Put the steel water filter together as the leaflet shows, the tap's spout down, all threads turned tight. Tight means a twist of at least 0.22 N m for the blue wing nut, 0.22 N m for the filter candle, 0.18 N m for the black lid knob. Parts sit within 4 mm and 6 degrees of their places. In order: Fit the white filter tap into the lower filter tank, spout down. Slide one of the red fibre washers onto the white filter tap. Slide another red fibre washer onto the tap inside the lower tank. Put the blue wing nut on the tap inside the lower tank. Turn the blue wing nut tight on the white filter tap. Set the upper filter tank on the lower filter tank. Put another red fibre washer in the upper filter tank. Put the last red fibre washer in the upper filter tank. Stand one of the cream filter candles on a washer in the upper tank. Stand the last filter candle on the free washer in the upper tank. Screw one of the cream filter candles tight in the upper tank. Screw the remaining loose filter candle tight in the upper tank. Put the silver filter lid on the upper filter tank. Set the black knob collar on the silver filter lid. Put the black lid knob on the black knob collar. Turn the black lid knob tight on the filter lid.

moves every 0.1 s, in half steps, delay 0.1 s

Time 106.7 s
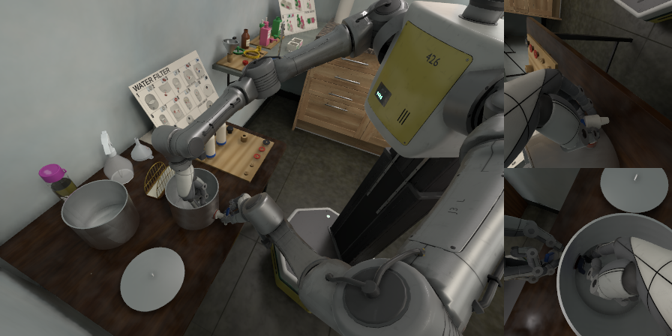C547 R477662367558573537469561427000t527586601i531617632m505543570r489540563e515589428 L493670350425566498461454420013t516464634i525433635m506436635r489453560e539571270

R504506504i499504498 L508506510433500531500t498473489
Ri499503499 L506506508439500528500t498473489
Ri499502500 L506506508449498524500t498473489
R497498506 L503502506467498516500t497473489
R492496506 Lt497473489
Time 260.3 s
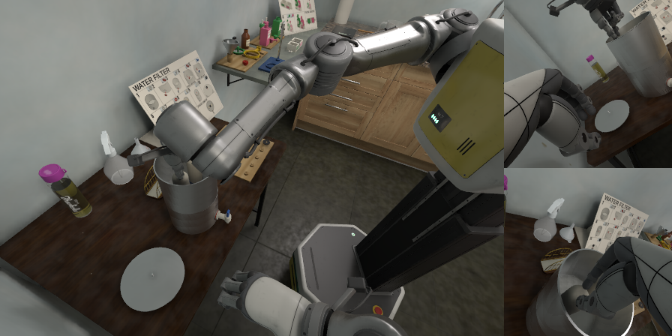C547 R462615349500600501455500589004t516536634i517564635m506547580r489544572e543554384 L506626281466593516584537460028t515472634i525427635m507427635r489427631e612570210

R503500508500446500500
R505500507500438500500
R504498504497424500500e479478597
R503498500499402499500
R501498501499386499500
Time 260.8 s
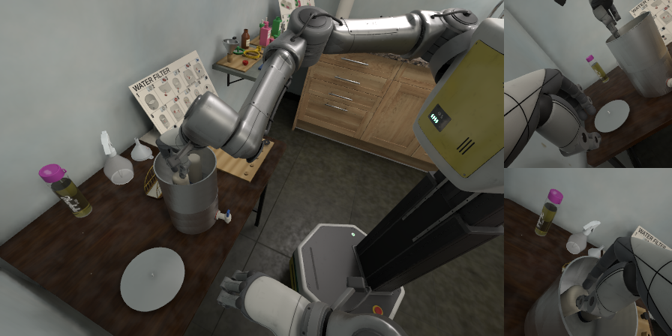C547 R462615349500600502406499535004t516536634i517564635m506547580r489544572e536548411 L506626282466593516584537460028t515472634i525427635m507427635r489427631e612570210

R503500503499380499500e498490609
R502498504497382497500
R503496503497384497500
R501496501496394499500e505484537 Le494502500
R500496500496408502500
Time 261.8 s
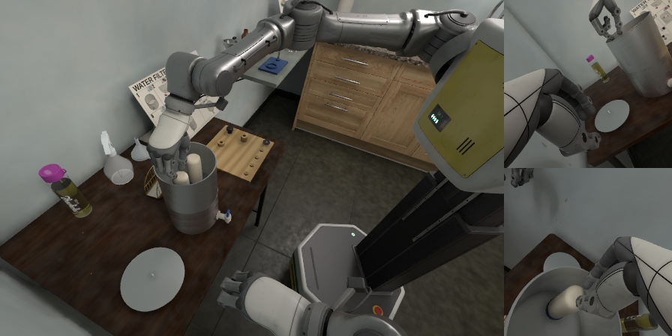C547 R461615349499600501472500404004t516536634i517564635m506547580r489544572e536554426 L506626282466593516584537460028t515472634i525427635m507427635r489426631e612570210

R509512502499466499500
R506510503
R506510505
R503510506503518500500
R502508504503552500500
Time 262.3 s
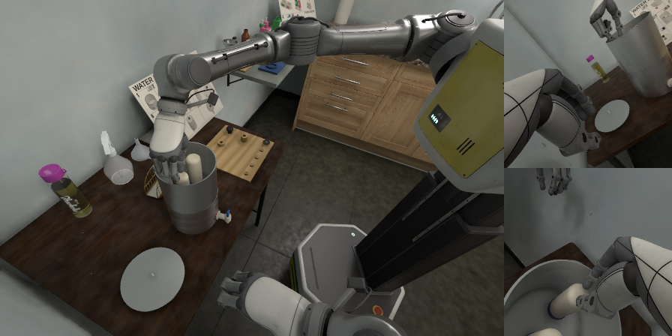C547 R462617349500600500483500401003t516536634i517565635m506547580r489544572e537557422 L506626282466593516584537460028t515472634i525427635m507427635r489427631e612570210

R502508504500576500500i500500501
R504508504499582501500i500501501
R504508504499582501500e503482530
R504510501499584501500e500492506
R504510501499596501500i499501500
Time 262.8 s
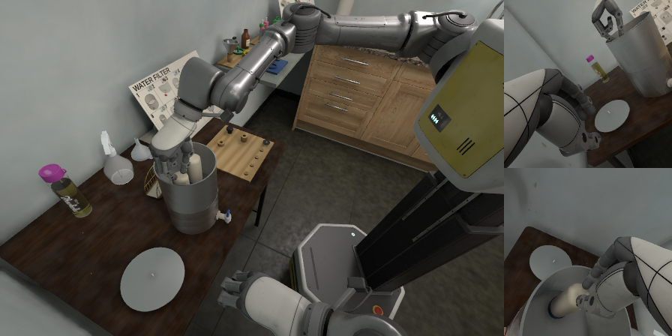C547 R462617349500600501423501437003t516536634i517565636m506547580r489544572e537552434 L506626282466593516584537460028t515472634i525427635m507427635r489427631e612570210

R504510501499608501500
R504510501499618501500t500499500e494522429
R503508503500620500500
R501508501501620501500
R503508500501618501500
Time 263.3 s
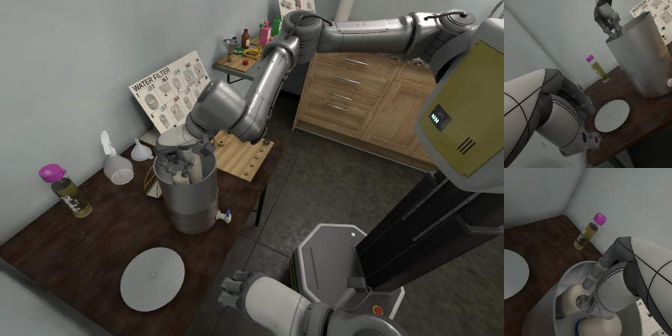C547 R462617350500600499410501543004t516535634i517564635m506547580r489544572e536556416 L506626282466593516584537460028t515472634i525427635m507427635r489427631e612570210

R506508500501600501500e516518366
R506508500501578501500i499502501e521508382
R504508501503564500500e529496383
R504510501503558500500t500499501e542498371
R504500501501542501500e539498395
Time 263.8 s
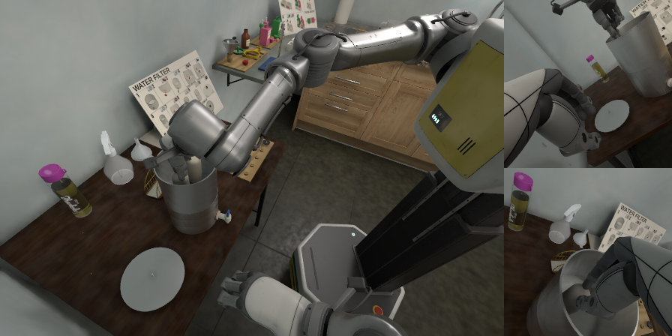C547 R462617350501600500454501589004t516536634i517565636m506547580r489544572e542556387 L507626282466593516584537460028t515472634i525427635m507427635r489426631e612570210

R506488500t500500501
R503484503
hold
Rt500501499i500499499
hold
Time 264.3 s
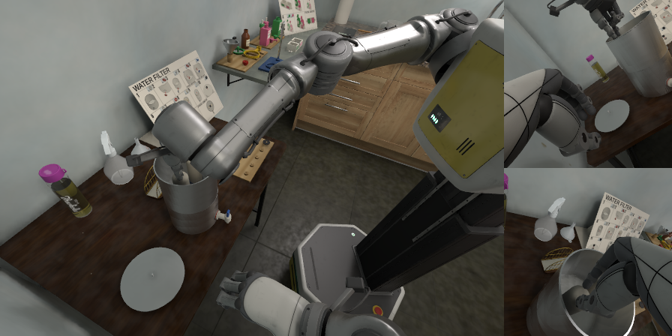C547 R462615350500600500457500590004t516536635i517566636m506547580r489544572e544555382 L506626282466593516584537460028t515472634i525427635m507427635r489426631e612570210

hold
hold
R506498505
R509498508
R509498508
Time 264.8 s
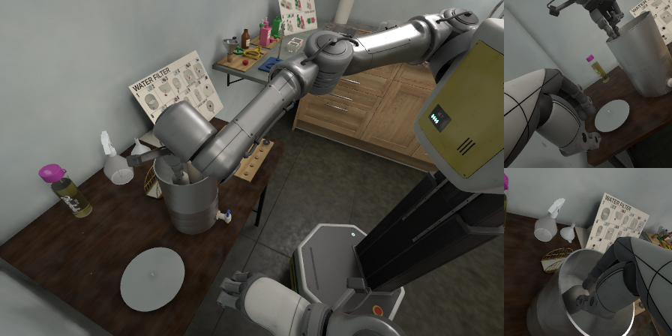C547 R462615349500600500457500590003t516536634i517564635m506547580r489544572e543554383 L506626282466593516584537460028t515472634i525427635m507427635r489427631e612570210

hold
hold
hold
R504498504500474500500e482484543
R504498504500446500500
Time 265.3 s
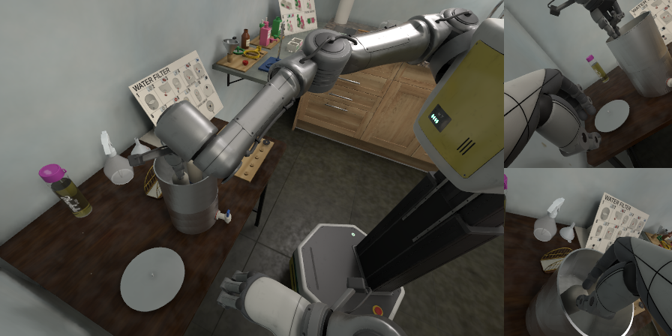C547 R462615349500600500452500588003t516536634i517564635m506547580r489544572e542553387 L506626281466593516584538460028t515472634i525427635m507427635r489427631e612570210

R505500510500434500500
R505500507500420500500
R501498501499400499500e485476614
R503498500499386499500
R504498501499382499500e498486609
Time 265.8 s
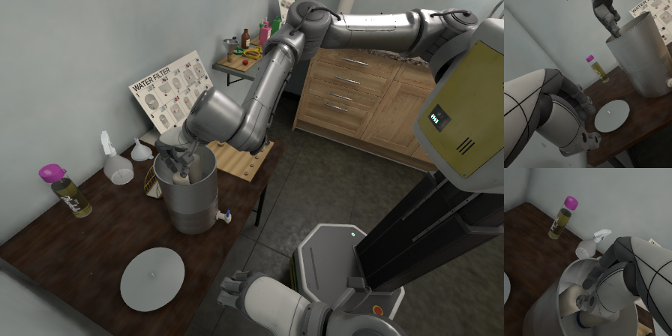C547 R462616350500600502401500517003t516536634i517564635m506547580r489544572e536546417 L506626282466593516584537460028t515472634i525427635m507427635r489427631e612570210

R504500504499382499500
R503498503497384497500
R501496501496392499500e505482539 Le496502502
R501496501496408502500
R500494503497420500500
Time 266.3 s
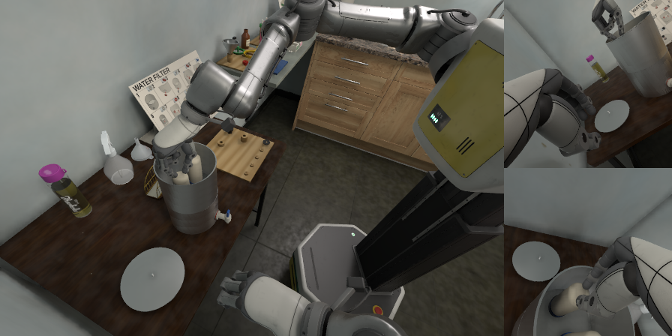C547 R462616350500600501424501435003t516536634i517564635m506547580r489544572e537542432 L506626282466593516584537460028t515472634i525427635m507427635r489426631e612570210

R500498503499424499500
R501496501499424499500e495542463
R503498503500422500500
R504498501499430499500
R507506501499456499500
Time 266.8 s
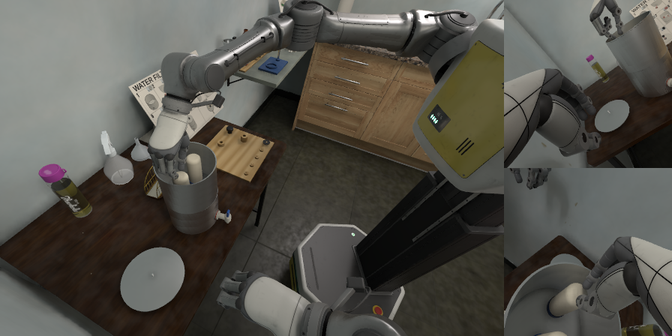C547 R462616350500600500484500401003t516536634i517564635m506547580r489544572e536551423 L506626282466593516584537460028t515472634i525427635m507427635r489427631e612570210

R507510501
R504512504
R503510506501512501500
R502508504501542501500e500478535
R502508504501570501500e499448548
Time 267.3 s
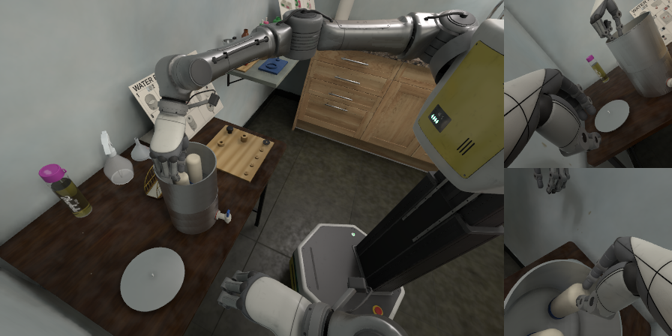C547 R462617349499600501469500405003t516536634i517564635m506547580r489544572e536551424 L506626282466593516584538460028t515472634i525427635m507427635r489426631e612570210

R503510506500580500500i500502501e503422530
R503510506499576499500e503426503
R506510505499570499500e503452494
R504510504500570500500i499503501e501484493
R506510505500582500500e499504489
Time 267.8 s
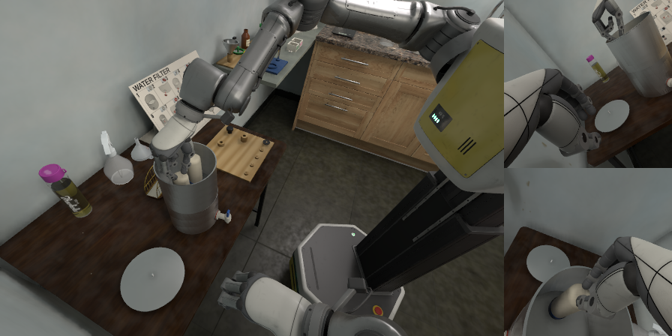C547 R462617349500600500421500439003t516536634i517564635m506547580r489544572e537535428 L506626281466593516584538460028t515472634i525427635m507427635r489427631e612570210

R503510506500596500500t500500501e497516470
R503510506501606501500e494520441
R503510506501614501500e496518412
R502510504501618501500t500499500e501526390
R503510506501620501500i499503501e508536372
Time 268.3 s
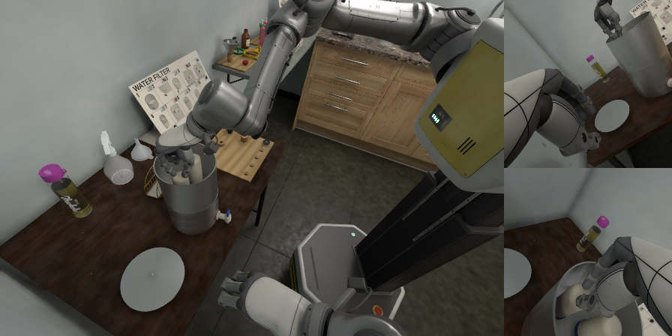C547 R462617350500600499408500539003t516536635i517564635m506547580r489544572e536538413 L506626281466593516584538460028t515472634i525427635m507427635r489427631e612570210

R504510504503606500500e517544372
R506510503503584500500i498504501
R504510504503570500500
R504508504501562501500i498505501
R506500503501544501500
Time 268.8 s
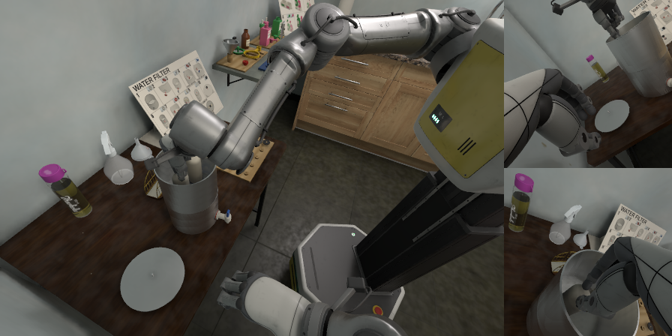C547 R462617350500600500450500587004t516535635i517564635m506547580r489544572e542548386 L506626282466593516584537460028t515472634i525427635m507427635r489426631e612570210

R507488504
R506486505
Ri499502500
Ri500498499
hold
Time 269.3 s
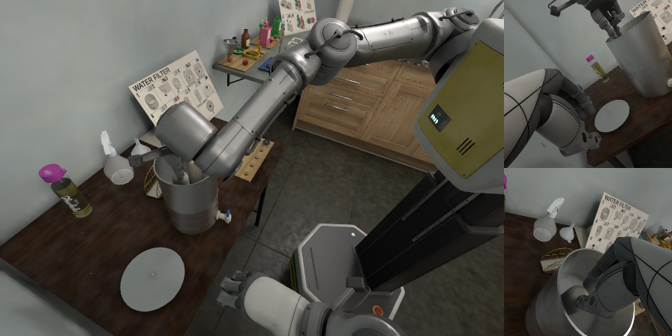C547 R462616350500600501458499591005t516536635i517566636m506547581r489544572e543549382 L506626282466593516584537460028t515472634i525427635m507427635r489427631e612570210

hold
hold
R504498504500474500500
R503498506500446500500e470456583 Le496502502
R503498508499434499500
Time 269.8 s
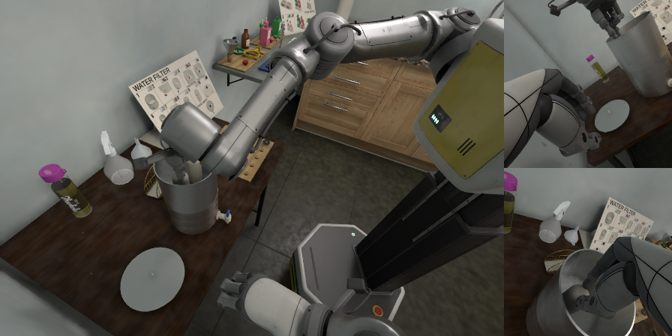C547 R462616350499600501442499581004t516536635i517565635m506547580r489544572e540544391 L506626281466593516584537460028t515472634i525427635m507427635r489426631e612570210

R503498506499420499500
R504496501499400499500e482466606
R504496501499386499500
R503498503497382500500e495486609
R503498503497382500500
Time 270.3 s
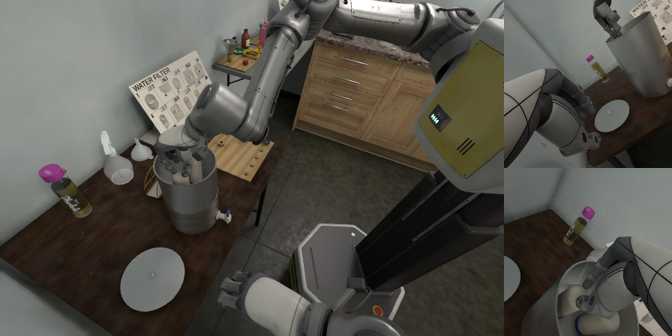C547 R462616350500600502400500506004t516536635i517565635m506547580r489544572e536536419 L506626282466593516584537460028t515472634i525427635m507427635r489427631e612570210

R503498503499384499500e504492566
R501496501497394497500e506484532
R501494501496412499500
R500494500496426502500
R500496500499432501500e496558504
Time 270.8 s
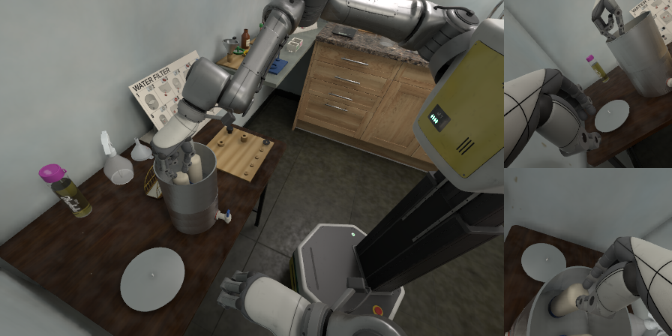C547 R462616350500600501431501427004t516536635i517565635m506547580r489544572e537534428 L506626281466593516584537460028t515472634i525427635m507427635r489427631e612570210

R501496501500430500500e496602499 Le496502502
R503496503500422500500e496618472
R503500506499422499500e500602432
R507508504499448499500
R509514502
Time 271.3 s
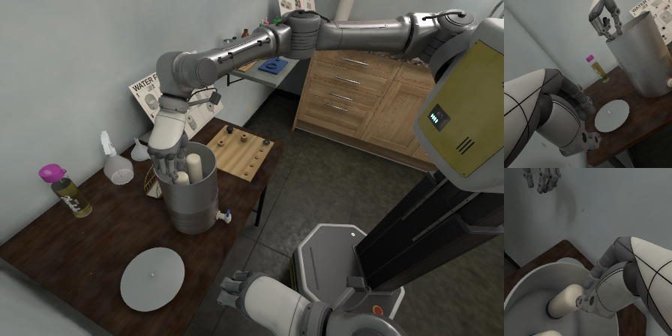C547 R462617349500600499487499401004t516536635i517565635m506547580r489544572e537557422 L506626282466593516584537460028t515472634i525427635m507427635r489426631e612570210

R504510504501496501500
R503508506501504501500
R502508504503534500500
R500508506503566500500
R503508506500582500500
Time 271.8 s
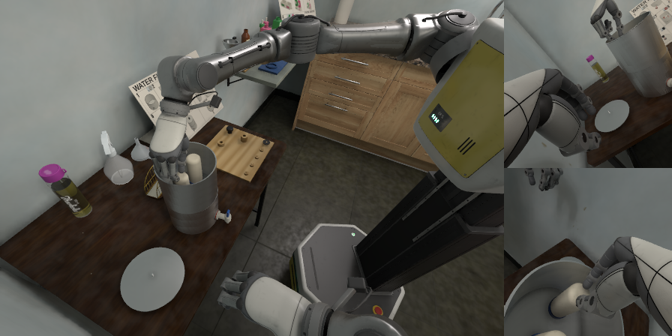C547 R462617349500600501465501406004t516536634i517565635m506547581r489544572e537556428 L506626282466593516584538460028t515472634i525427635m507427635r489426631e612570210

R503508506499584501500
R503508503499582501500i500499500
R503510503499588501500
R504510504499602501500e496514475
R504510504501614501500e495514444
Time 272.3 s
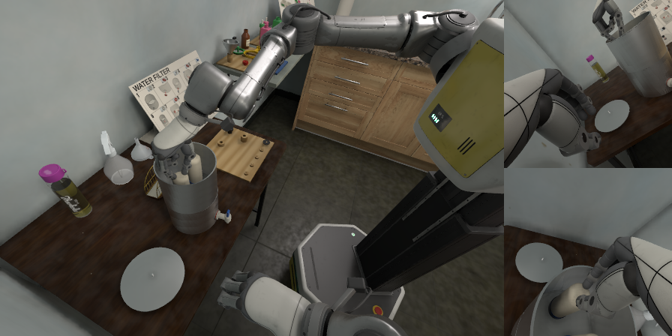C547 R462617350500600500405500470004t516536634i517565635m506547580r489544572e537554433 L506626282466593516584537460028t515472634i525427635m507427635r489426631e612570210

R503510503501620501500e495520414
R503508503501620501500e499522394
R503508503501620501500e507520374
R504508501501612501500e515520362
R506508503503590503500t500501499e518518370
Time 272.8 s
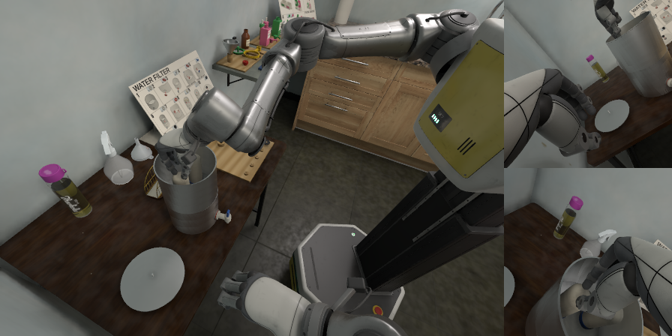C547 R462618350500600499420501560004t516535635i517564635m506547580r489544572e537557407 L506626282466593516584537460028t515472634i525427635m507427635r489427631e612570210

R506508503504572501500e525506377
R503510503503564500500e538498367
R504502501501550501500i499501501e540494382
R506488500500526503500
R504484501t500502500
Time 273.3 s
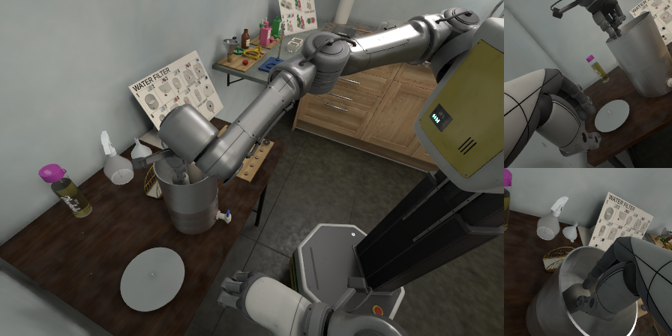C547 R462617350500600500457500590004t516536634i517566636m506547580r489544572e544555383 L506626281466593516584537460028t515472634i525427635m507427635r489427631e612570210

R503486506t500501501
R506490505501500501500t500500501
R507494504i500500499
hold
hold
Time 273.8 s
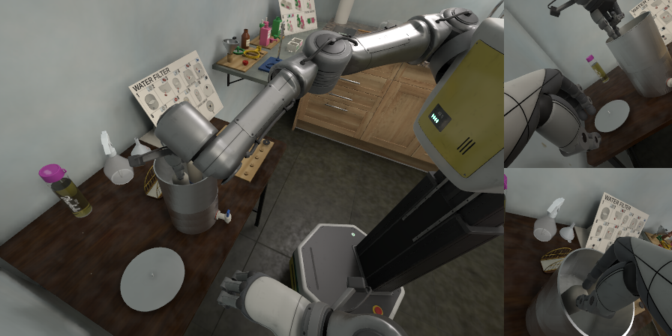C547 R462616350500600500458499591003t516536635i517564635m506547580r489544572e544555383 L506626281466593516584537460028t515472634i525427635m507427635r489427631e612570210

R503498506500474500500e481484548
R503498506500448500500
R506498508500436500500
R506498505499424499500
R503498503499404499500e482478611
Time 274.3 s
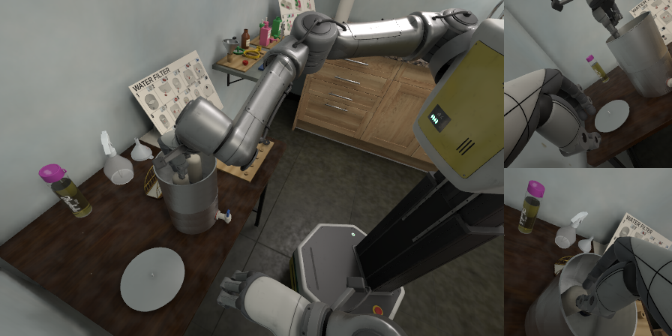C547 R462616350500600501423499564004t516536635i517565635m506547580r489544572e537549404 L506626282466593516584537460028t515472634i525427635m507427635r489426631e612570210

R501498501499388499500
R503500503499380499500e495484612
R503500503499382499500
R503498503499382499500
R504496501496390499500e505482542 Le496502502
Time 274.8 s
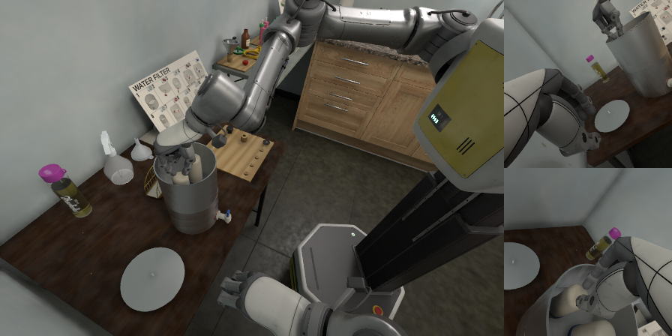C547 R462616350500600502410501457004t516536635i517565635m506547580r489544572e536545430 L506626282466593516584537460028t515472634i525427635m507427635r489427631e612570210

R501496501494406500500
R499494501497420500500
R500496503500426500500
R501496501500424500500e497542468
R503498503499420499500
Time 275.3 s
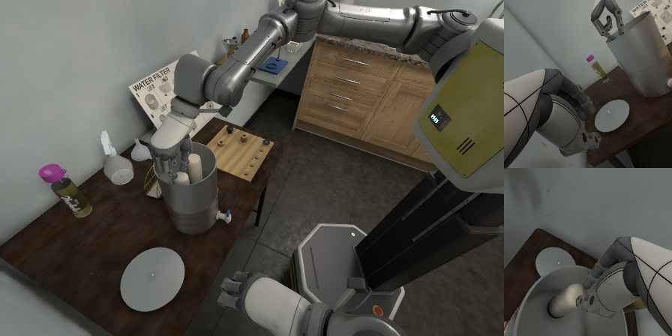C547 R462616350499600501461501408004t516536635i517565635m506547580r489544572e536546430 L506626282466593516584537460028t515472634i525427635m507427635r489427631e612570210

R504500501499426499500
R508506500499454499500
R507510501
R506510503
R503508506501508501500e500500494
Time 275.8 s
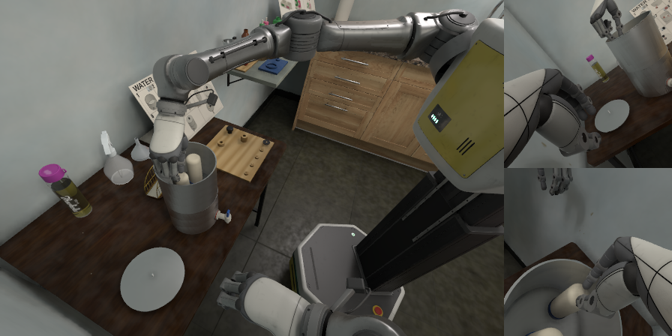C547 R462617349500600500487500401003t516536635i517565635m506547580r489544572e536553420 L506626282466593516584537460028t515472634i525427635m507427635r489427631e612570210

R502508504501538501500e500484533
R502508504501568501500e500454551
R503508506500580500500e503430538
R503508506497576500500e503422508
R504508504497572500500i500502501e503444494
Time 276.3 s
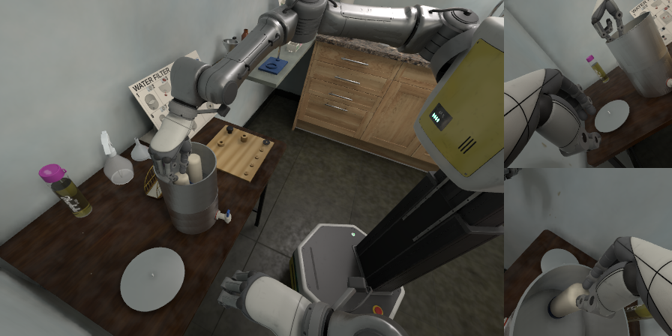C547 R462617349500600501439501421003t516536635i517564635m506547580r489544572e537539428 L506626282466593516584537460028t515472634i525427635m507427635r489427631e612570210

R504508504499570501500t500500499i499502501e501478493
R506510503500580500500
R506510503500594500500
R504510504500606500500t500499500
R503510503500612503500e496520418
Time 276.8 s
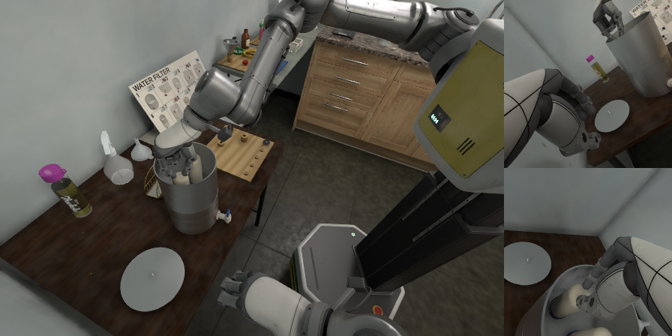C547 R462617350500600500401500486004t516536634i517565635m506547580r489544572e536537423 L506626282466593516584537460028t515472634i525427635m507427635r489426631e612570210

R503510503501618501500i499502501e502520391
R504508504501620501500i499503501e508532375
R506508503503606500500t500500501e517542377
R506508503503584500500i499504501e520546386
R506508503500568500500t500501501i499504501
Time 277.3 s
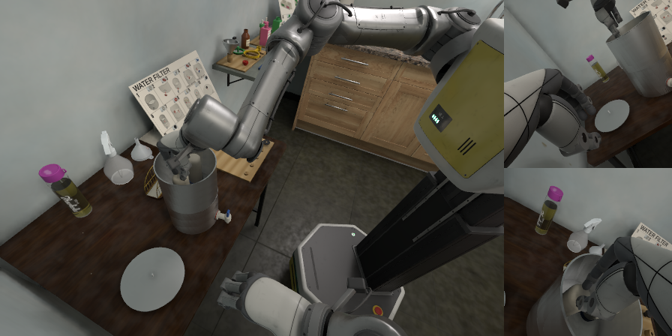C547 R462618350500600500435500576004t516536634i517564635m506547580r489544572e539543397 L506626282466593516584537460028t515472634i525427635m507427635r489427631e612570210

R503508503501562501500i499504501
R506502503501546501500i499504501
R507490501501524501500i499504501
R504486504t500499500
hold
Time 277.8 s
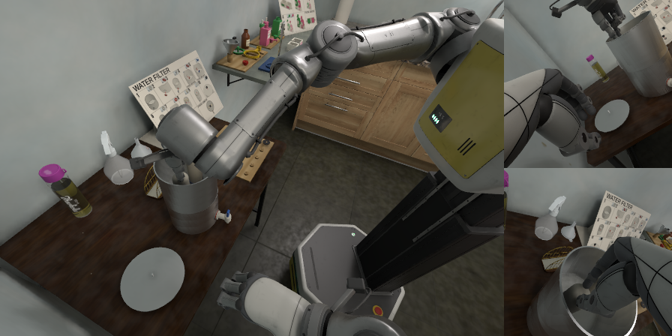C547 R462616349500600500458500591005t516536635i516567637m506547580r489544572e544550382 L506626282466593516584537460028t515472634i525427635m507427635r489427631e612570210

Ri500499499
R507494504i500498499
hold
hold
R503500506500474500500
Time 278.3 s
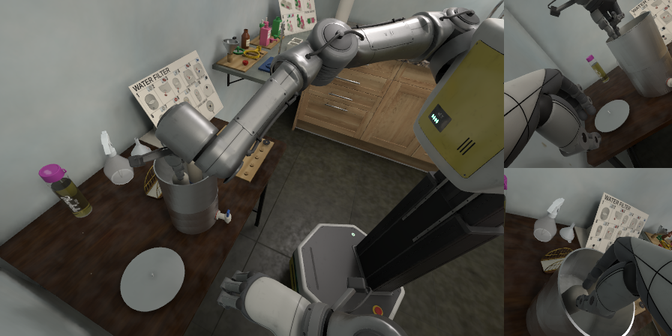C547 R462616349499600500458499591004t516536635i517565636m506547580r489544572e543549382 L506626282466593516584537460028t515472634i525427635m507427635r489427631e612570210

R503500506500446500500
R503498508500434500500e473454589
R503498506499424499500
R504496501499406499500
R503498500499388499500e488476614
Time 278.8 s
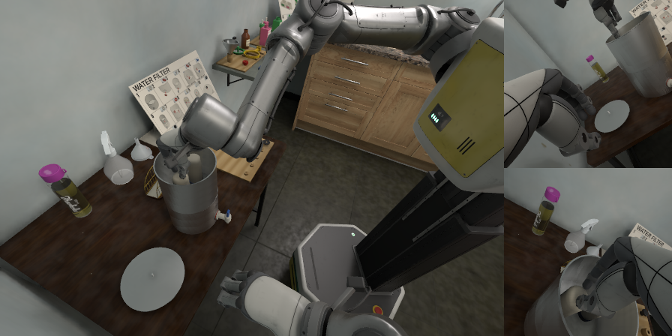C547 R462616350500600501413499549004t516536635i517565636m506547580r489544572e537538407 L506626282466593516584537460028t515472634i525427635m507427635r489427631e612570210

R503498503499380499500
R503496503499382499500e501490593
R503496503496384499500
R504496501496392499500e505486539
R501496501497410500500
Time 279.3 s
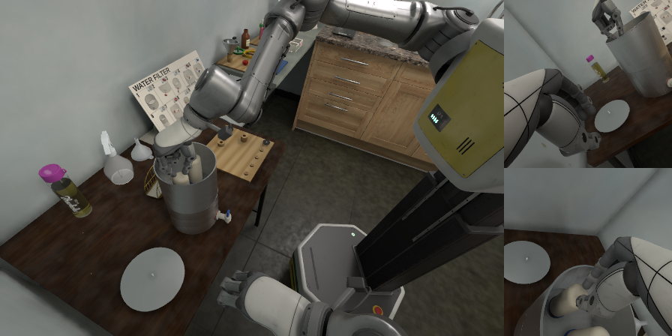C547 R462616350500600501418501443004t516536635i517565636m506547580r489544572e537534428 L506626282466593516584537460028t515472634i525427635m507427635r489426631e612570210

R500494500497426500500
R501496499497432500500e497554506
R503496500499430501500e496600502 Le496504502
R502498504500422500500e496622472
R502500507500420500500e498604434
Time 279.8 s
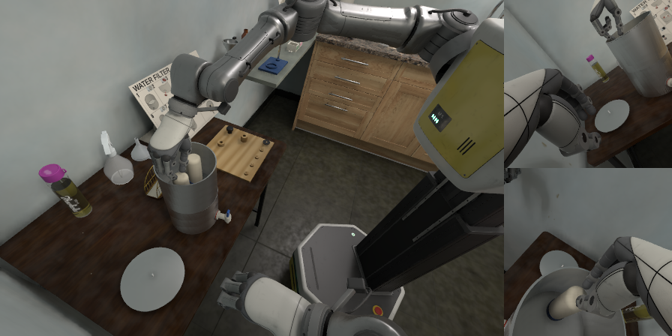C547 R462615349499600501463500407004t516536635i517565636m506547580r489544572e536549428 L506626282466593516584537460028t515472634i525427635m507427635r489427631e612570210

R507508504499444499500
R508512500
R506508503
R503508506501504501500
R502508507501532501500e500512527
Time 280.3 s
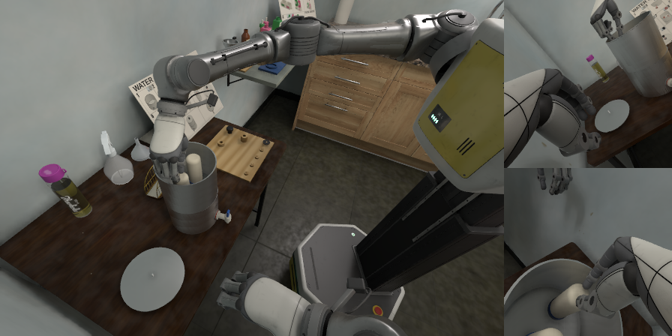C547 R462618349500600500486500401004t516536634i517565636m506547580r489544572e537557421 L506626282466593516584537460028t515472634i525427635m507427635r489427631e612570210

R502508504503564500500
R503508506500580500500t500499500
R504508504499584501500e503474544
R506508503499584501500e499480518
R504508501499586501500
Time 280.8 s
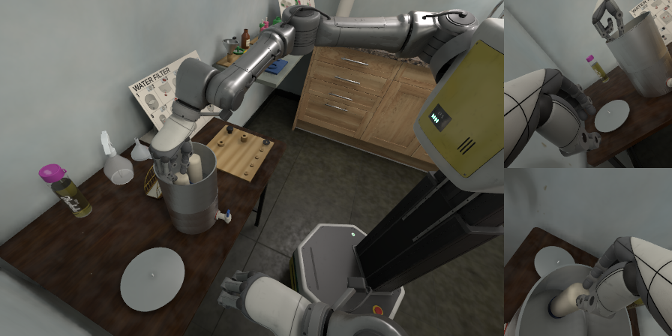C547 R462618350500600501428501430003t516537634i517566636m506547580r489544572e537553434 L506626282466593516584537460028t515472634i525427635m507427635r489427631e612571210

R504508501499598501500
R504508501499612501500t500499500
R504508501499620501500e493518418
R504508501501620501500
R503508500501620501500t500499500
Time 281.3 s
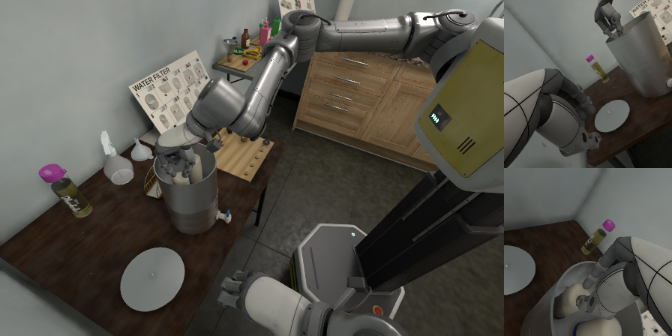C547 R462618350500600499402501521004t516536634i517565635m506547580r489544572e536556420 L506626282466593516584537460028t515472634i525427635m507427635r489426631e612571210

R503506500501612501500
R504506501503590503500
R504508501504572501500e526502380
R504508501503562500500t500500501i500501500e531492374
R503504500501554501500e542490371
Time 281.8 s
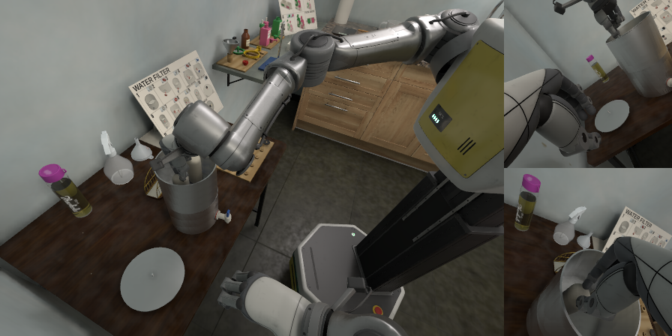C547 R462618350501600500450501586004t516535634i517565635m506547580r489544572e541557391 L507626282466593516584537460028t515472634i525427635m507427635r489426631e612571210

R503492500500532503500
R503484500
R503486506t500501500
hold
R507492504501500501500t500501499
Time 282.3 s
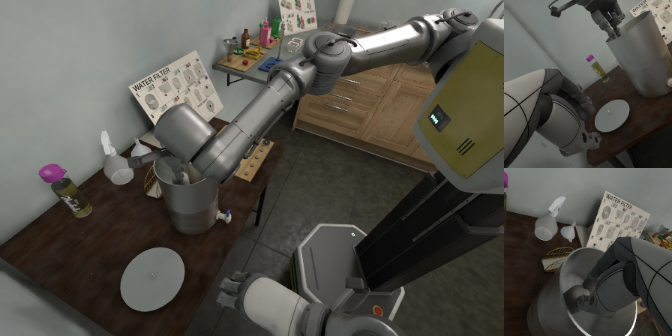C547 R462616350500600500458500591004t516536635i517565635m506547580r489544572e543555383 L506626282466593516584537460028t515472634i525427635m507427635r489427631e612571210

hold
hold
R504500504500474500500e480484549
R505500507500448500500
R506498511500438500500
